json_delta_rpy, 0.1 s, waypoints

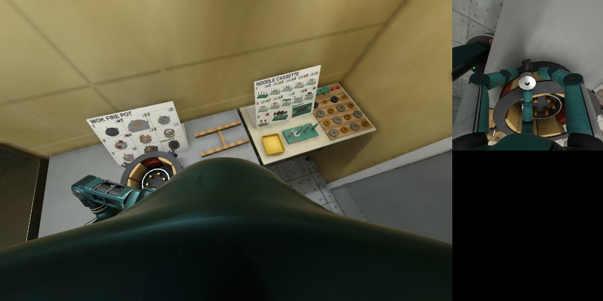R 141 450 132, 1 0 -100, 97 26 1, 43, tips 0 -30 152, 26 15 152, -26 15 152. Base. Camera 90 -1 911, 41 -1 -91, -2 -100 0

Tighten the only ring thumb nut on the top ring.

{"arm": {"position": {"x": -0.3, "y": -0.3, "z": 0.3}, "rotation": {"roll": -0.6, "pitch": 0.2, "yaw": 23.8}, "grip": 0.19, "thumb": {"thumb_x": 0.0, "thumb_y": 9.0, "thumb_z": 0.0}, "index": {"index_x": -7.9, "index_y": -5.0, "index_z": 0.0}, "middle": {"middle_x": 7.9, "middle_y": -4.9, "middle_z": 0.0}}}
